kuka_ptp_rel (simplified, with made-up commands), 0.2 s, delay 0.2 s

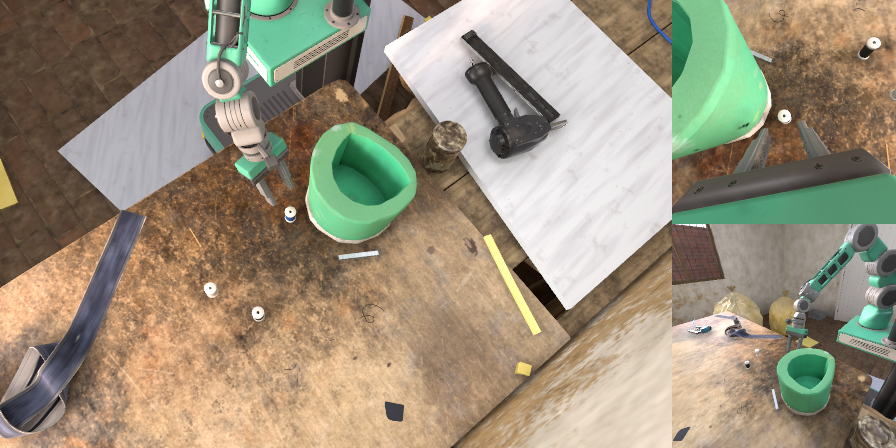R joints -44 19 19 105 -21 22 135, 324 419 105, -8 40 -91, 98 18 -1, 48. Torso joints 536. Camera 605 836 1323, -26 -21 -94, -79 61 8

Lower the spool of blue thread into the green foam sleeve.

PTP_REL {A1 -0.28, A2 0.01, A3 0.10, A4 0.03, A5 0.41, A6 -0.31, A7 -0.14}
